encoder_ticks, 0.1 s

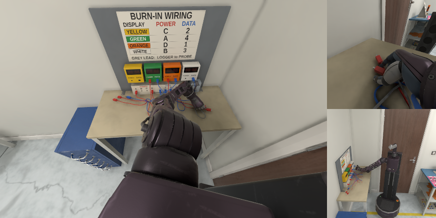R joints 24 46 128 49 -102 -77 151, -107 -616 11, -56 -33 -76, -51 86 0, 15, tips 13 20 104, 13 59 105, 6 36 62, -8 34 55, -18 32 50. Torso joints 695. Base. Head -78 52. Camera 66 -76 609, 13 -60 -79, -98 -21 0
2322,2569,3508,2603,885,1171,3768,15,13,20,104,13,59,105,6,36,62,-8,34,55,-18,32,50,695,0,0,2048,1161,2641

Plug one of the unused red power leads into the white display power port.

2321,2570,3510,2601,887,1173,3767,9,12,24,104,13,54,105,6,36,62,-8,34,55,-18,32,50,695,0,0,2048,1161,2641
